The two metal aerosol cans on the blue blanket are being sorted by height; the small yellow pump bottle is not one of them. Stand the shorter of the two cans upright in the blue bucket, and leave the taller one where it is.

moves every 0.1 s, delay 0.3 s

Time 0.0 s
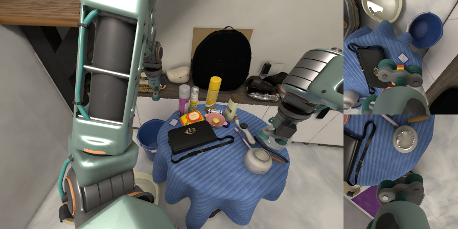C544 R572595324499600501591501459040e569523251 L478602386502600502496498600040e480498322

hold
L502500500501501500500
L505499501504501499500
L511498502507503498500
L515498502510504498500
L519498503513505497500
L523498504516506497500
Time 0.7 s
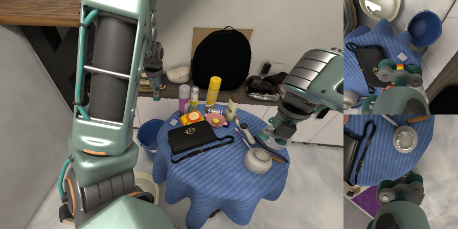C544 R572595324499600501591501459040e568523251 L479601386503600506497494600040e481498322

L525498505517506496500
L525497505517506496500
L525497506517507496500
L525497506517507497500
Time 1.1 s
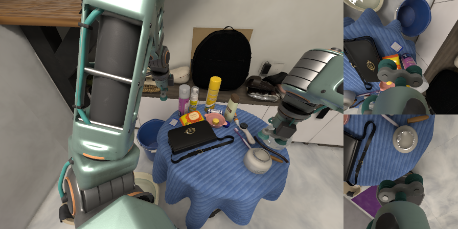C544 R572595324499600501591501459040e568523251 L488601387508597525505475597040e484497317

L524498505516506497500
L521498505514505497500
L516498504511504497500
L511499503508503498500
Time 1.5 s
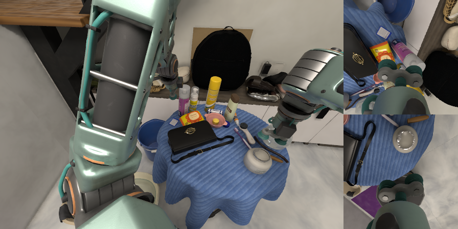C544 R572595324499600501591501459040e568523251 L498600390516587546512452587040e490497312

L506500501505502499500
hold
L501499500
hold
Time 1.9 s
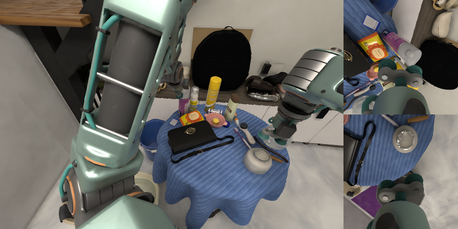C544 R572595324499600501591501459040e568523251 L504599392521580557514440579040e493498311

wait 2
L500500502498500500500
L501500505495500501500
L503500508492500503500
L504500511489500505500
L505501514486500506500
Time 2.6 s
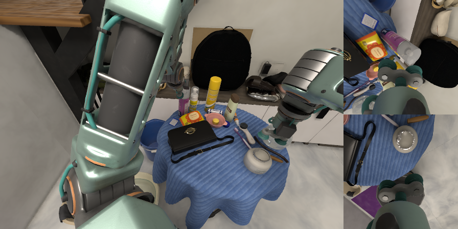C544 R572595324499600501591501459040e568523251 L504599392522579557515440578040e494498311

L505501516484500506500
R500500500 L505503516483500506500
L505504515483501507500
L505506514483501507500
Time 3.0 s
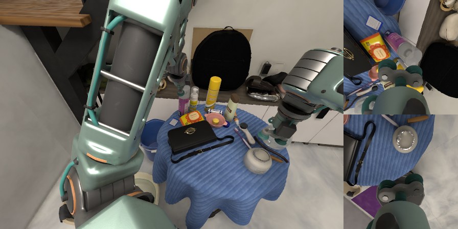C544 R572595324499600501591501459040e568523251 L506599397517588544518453587040e493500316

L505509512483500507460
L503511509484500506500
L501511506487500505500
L500511503491500503500
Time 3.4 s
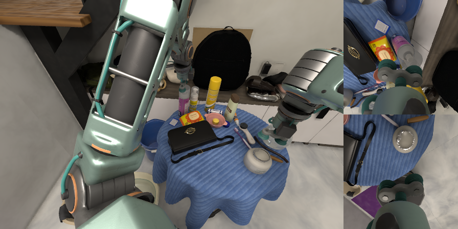C544 R572595324499600501591501459040e569523251 L508601403508597521522478595040e493505327

L501511500495500502500
L501510499498500501500
L500509499
L500505500
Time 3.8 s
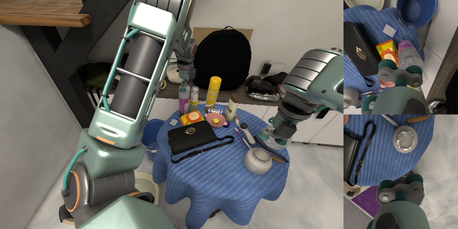C544 R572595324499600501591501459040e569523251 L509606406501600502522498597000e493513337

L500502500
hold
hold
hold
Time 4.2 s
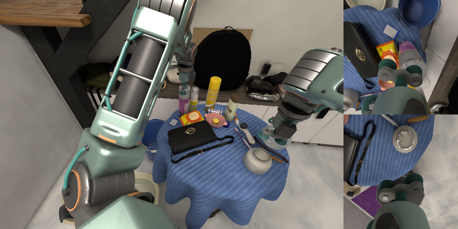C544 R572595324499600501591501459040e568523251 L509609406500600502522498597000e493514338

L500496500
L500490500
L500482500
L499477500e496495496
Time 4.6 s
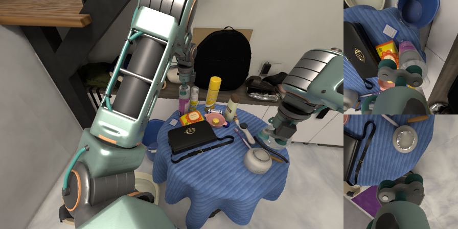C544 R572595324499600501591501459040e569523251 L509609406500600502522498597000e494514338

L499478500496500501500
L500484499496500501500
L500491500
hold
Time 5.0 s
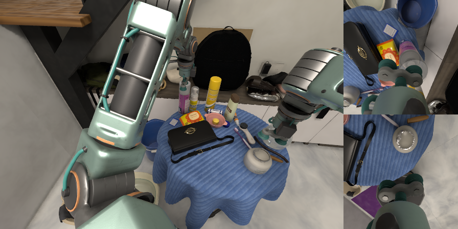C544 R572595324499600501591501459040e568523251 L509601406500600503522497597000e493512336

L500499499
L500500499496500501500
hold
hold
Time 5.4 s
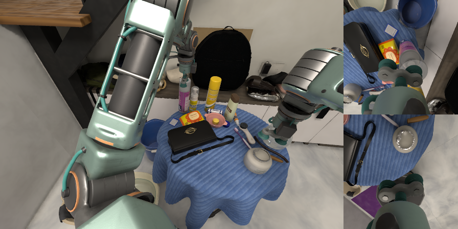C544 R572595324499600501591501459040e568523251 L509598406500600502522498598000e492510335

hold
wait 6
L493499503
L484498506
L472497512
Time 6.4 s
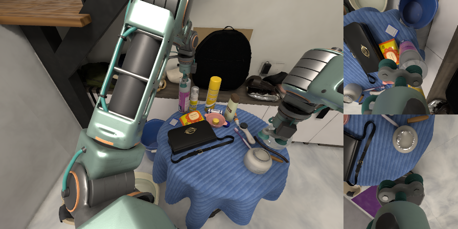C544 R572595324499600501591501459040e568523251 L509599406500600501522500598000e492511335

L463497516
L455501520
L451507521
L452519520497500501500
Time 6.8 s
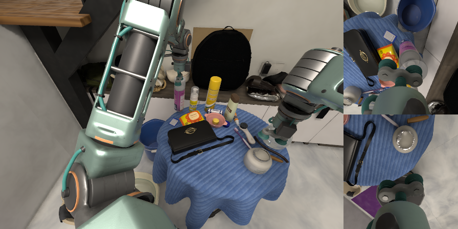C544 R572595324499600501591501459040e568523251 L501598409500600500522500598000e489511337

L457530519
L465540516
L472546513
L478551509e496531523
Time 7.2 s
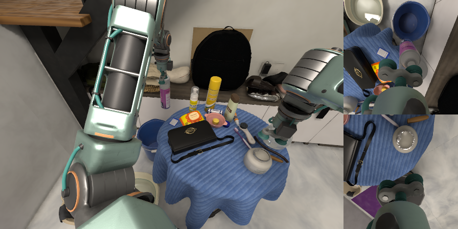C544 R572595324499600501591501459040e569523251 L482603418500600500522500598000e480514344

L483553507e499534522
L485555506e497537522
L487556505e495538520
L488556505e493540519
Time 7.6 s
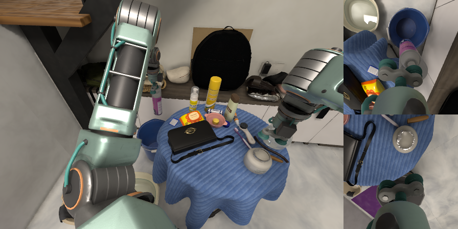C544 R572595324499600501591501459040e569523251 L470623423500600500522500598000e476526354

L489556504e494544518
L490555504e492545516
L491556504e492547513
L493556503e491549511
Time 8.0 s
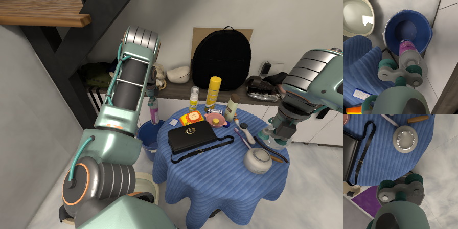C544 R572595324499600501591501459040e569523251 L464647426499600500522500598000e474542363

L494557502e491553509
L496557501e491554507
Re499501500 L496556501e491556502
L498552500e490555498
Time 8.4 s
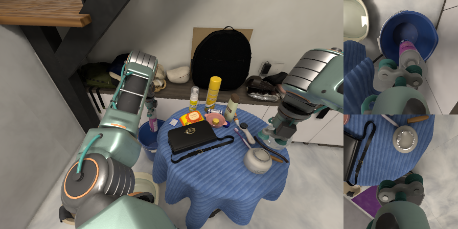C544 R572595324499600501591501459040e569523251 L460670427499600500522500598000e470561370

L500544499e490549495
L500533499e491539494
L501521499e494528494
L501511498497500500500e497516496
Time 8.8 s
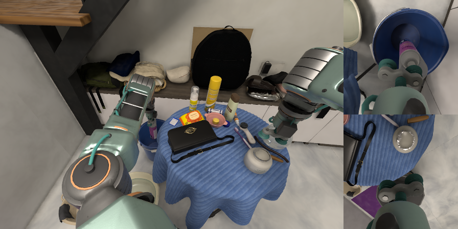C544 R572595324499600501591501459040e568523251 L459692428499600500522500597000e467582371

Re501498500 Le500506498
Le499503499
Le501501498
hold
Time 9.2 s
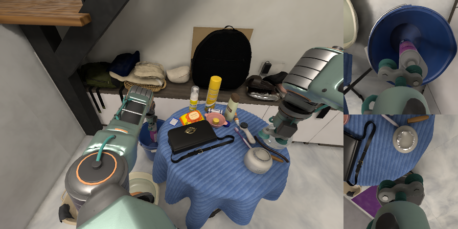C544 R572594324499600501591501459040e568522251 L459700428500600500522500597000e464594369

hold
hold
L501498498
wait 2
L500498498
hold
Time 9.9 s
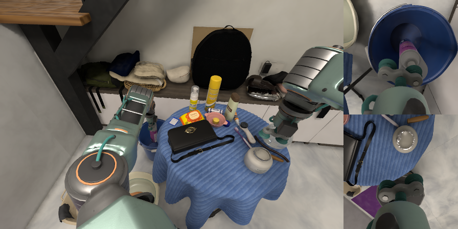C544 R572594324499600501591501459040e568522251 L459700428500600500522500597000e464594369

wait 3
L500499499
L500500499
hold
hold
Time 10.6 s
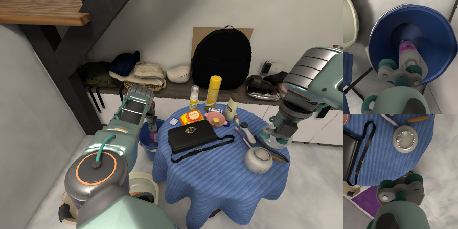C544 R572594324499600501591501459040e568522251 L459700428500600500522500597000e464593370

hold
R500501499e499503500 L500500498e501498501
R500507500e499508500 L500505498e501503501
R500514500e500515500 L501512499e501513500
R500521500e501520500 L500520500e501522499
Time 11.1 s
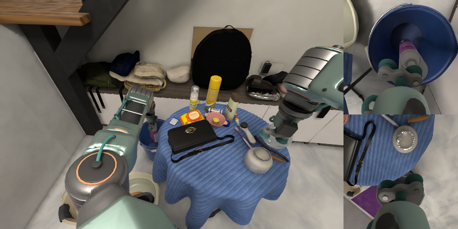C544 R572594324499600501591501459040e568522251 L459700428500600500522500597000e464594369

R500527500e502525500 L500526499e501529499
R500529500e503526501 L500528499e500531498
R500527499e502525501 L500526499e500529499
R500524499e501523500 L500523499e501525499
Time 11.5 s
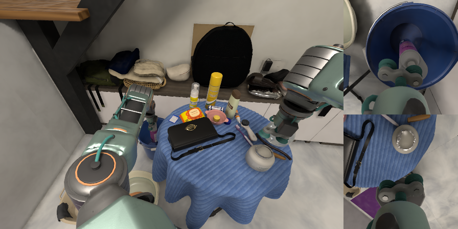C544 R572593324499600501591501459040e568522250 L459699428499600500522500597000e464593370

R500524500e500523500 L500523499e501525499
R500524500e500524500 L500523499e501525500
R500523500e500523500 L499521499e502524500
R500520499e499522500 L500519499e503521500
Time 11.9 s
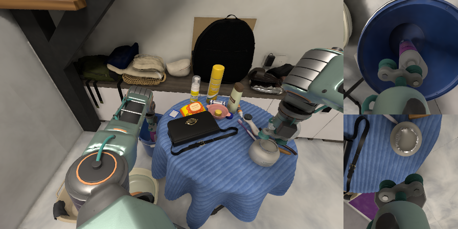C544 R572595323499600501591501459040e568523251 L459701428499600500522500597000e464594369

R500515499e497519499 L501514499e503515501
R500508500e498511500 L500507499e501509500
R500502500e500503501 Le501504500
Re501499501
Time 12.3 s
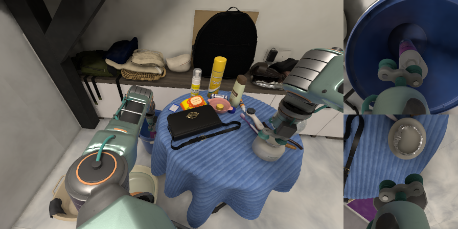C544 R572595323499600501591501459040e568523250 L459700428499600500522500597000e464594369

L500499499
hold
hold
hold
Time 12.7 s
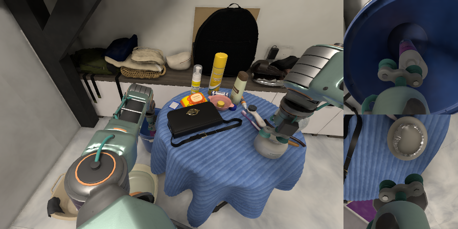C544 R572593324499600501591501459040e568522250 L459699428500600500522500597000e464592370

L500504497
L501510496
L501517494
L501521493
L500520493
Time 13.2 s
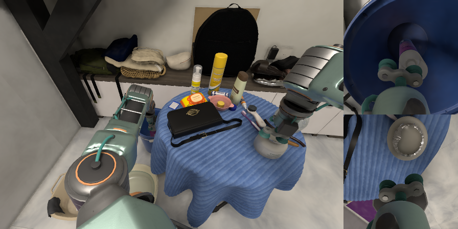C544 R572593324499600501591501459040e568522250 L459700428500600500522500597000e464593370

L500516495
L501511496
L501509497
L501507498
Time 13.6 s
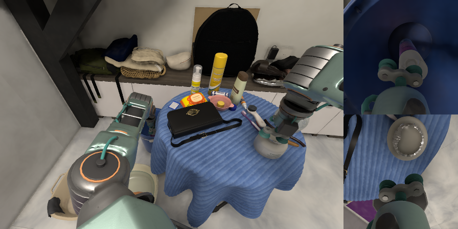C544 R572593323499600501591501459040e568522250 L459708426500600500522501597000e463602367

L500506498
L500503498
hold
hold
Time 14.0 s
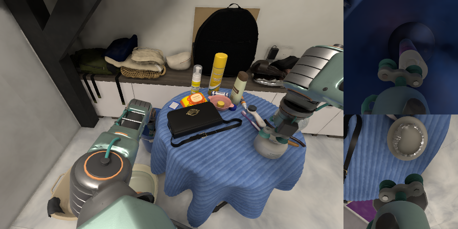C544 R572593324499600501591501459040e568522250 L459713425500600500522500597000e462608365

hold
L500501497500500500530
L500500497
L500498498
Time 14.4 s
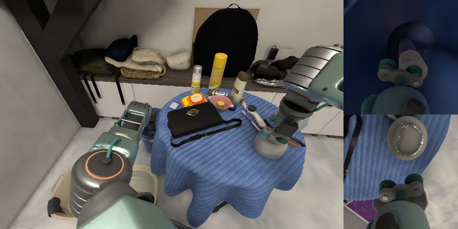C544 R572593324499600501591501459040e568522251 L459714426500600500522500597000e461609365

L500496498
L500491499
L500485499
L500475500e509471508
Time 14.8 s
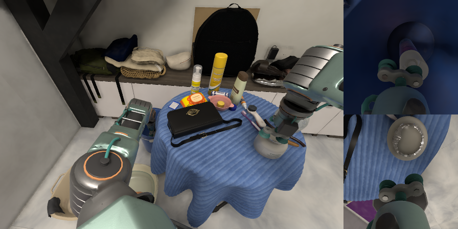C544 R572593323499600501591501459040e568522250 L459713425500600501522499597040e462607366

L500465500
L500455500
L500449500
L500447501501500500500
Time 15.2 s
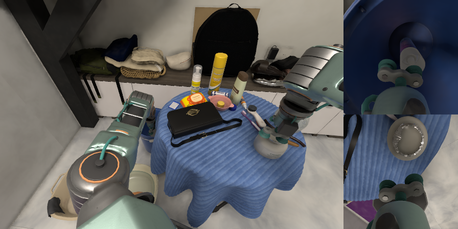C544 R572593323499600501591501459040e568522250 L459706425500600501522499597040e464599368

L500449500502500499500
L500454500507500496500
L500457501512500494500
L499459500515500493500e497453492
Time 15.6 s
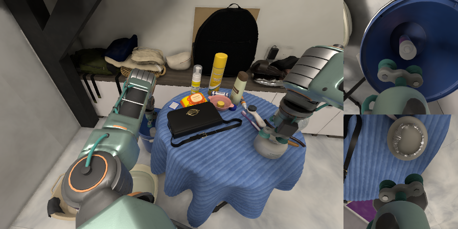C544 R572593324499600501591501459040e568522251 L459686425501600502522498597040e468577371

L500460500516500493500
L500460501516499493500
L500460502516499492500
L500461501516500492500
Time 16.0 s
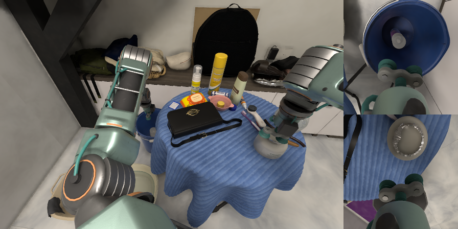C544 R572593324499600501591501459040e568522251 L459668425509598520521479595040e467556369

L501461501516500493500
L501465501514500494500
L501470502512500494500e492481490
L500478501509500495500
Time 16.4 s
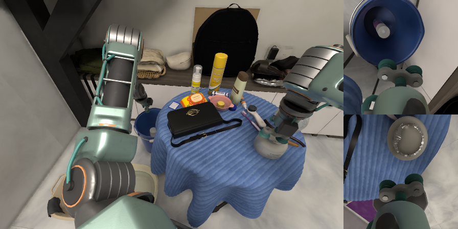C544 R572593324499600501591501459040e568522251 L459652425519589541517455588040e462541364

L500485501506500497500
L500493500
hold
hold
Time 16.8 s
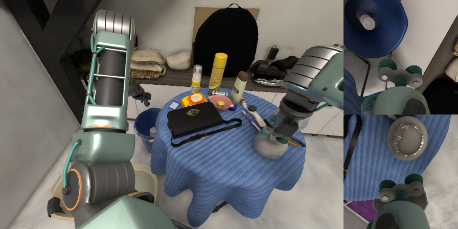C544 R572593324499600501591501459040e568522250 L459640426525580555513441580040e459532360

L500500500
hold
L500500501
hold
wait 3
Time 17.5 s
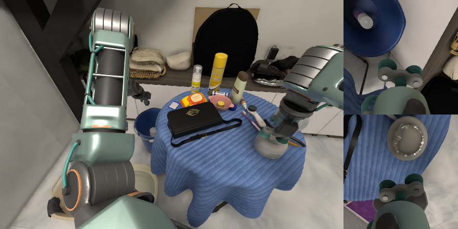C544 R572593324499600501591501459040e568522250 L460639426526579556513440579040e458531359

hold
hold
hold
hold
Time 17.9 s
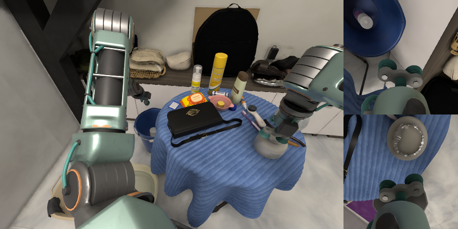C544 R572593324499600501591501459040e568522250 L460639426526579556513440579040e458531359

hold
hold
hold
hold
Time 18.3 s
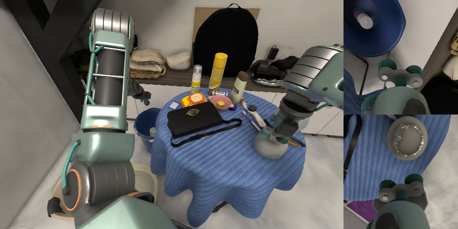C544 R572593324499600501591501459040e568522250 L460639426526579556513440579040e458531359

done
